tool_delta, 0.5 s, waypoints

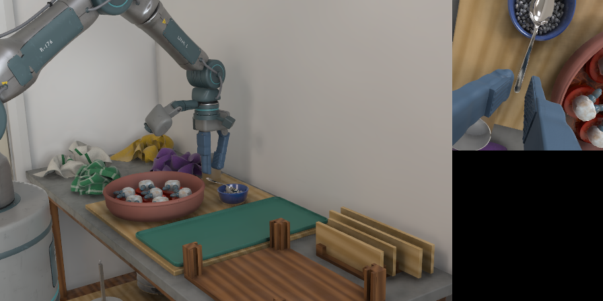R -66 544 1737, -2 100 -6, -81 -5 -58, 19. Base. Camera 622, -1 28 96, 100 4 0

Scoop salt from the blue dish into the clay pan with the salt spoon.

R502494542500500500501 B500500500
